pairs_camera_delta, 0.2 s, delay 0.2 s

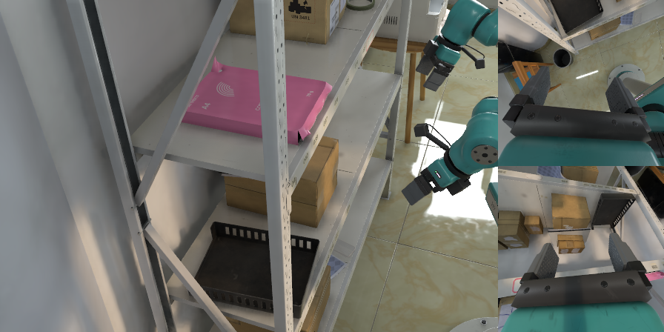R 489 -243 1620, -38 75 54, -2 58 -81, 85. L 382 49 1282, -40 51 76, 78 -25 58, 94. Camera 2133, -7 -77 -64

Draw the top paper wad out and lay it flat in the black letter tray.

R: position x=-66 y=+43 z=-60 rotation rx=-1.3 ry=+12.2 rz=+14.1 grip=-8 | L: position x=+15 y=+10 z=-14
